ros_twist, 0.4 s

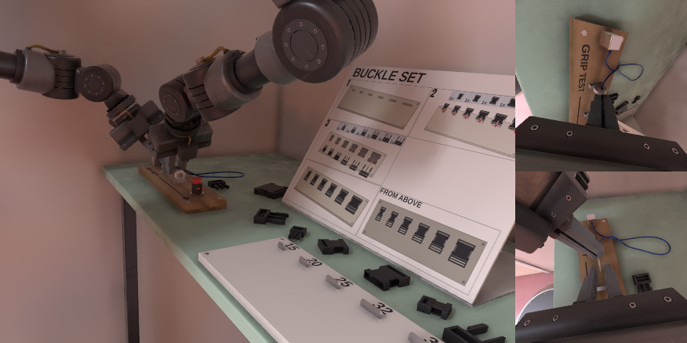R 402 -109 829, 53 38 -76, 72 -67 17, 16. L 429 -75 829, 25 -58 -77, 58 -54 60, 3. Base. Camera -436 -539 1064, 93 28 -25, 30 -95 4

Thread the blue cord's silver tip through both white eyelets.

right_twist: {linear: {x: -0.017, y: -0.018, z: 0.038}, angular: {x: 0.00, y: 0.00, z: 0.00}}
right_gripper: {position: 0.016}
left_twist: {linear: {x: -0.008, y: -0.009, z: -0.005}, angular: {x: 0.00, y: 0.00, z: 0.00}}
left_gripper: {position: 0.000}
cmd_vel: {linear: {x: 0.000, y: 0.000}, angular: {z: 0.000}}
